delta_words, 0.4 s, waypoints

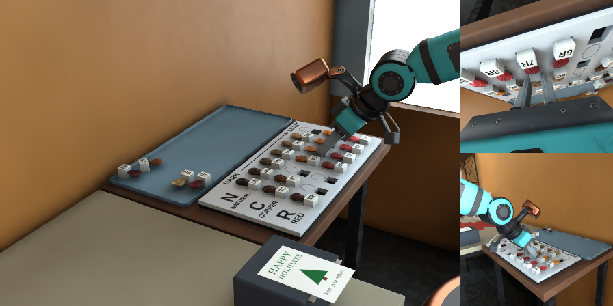R 190 554 1078, -51 81 28, -53 -5 -85, 21. Base. Camera 589, -1 46 89, 100 3 0

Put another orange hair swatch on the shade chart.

R down 1 tipaway 0 open 10
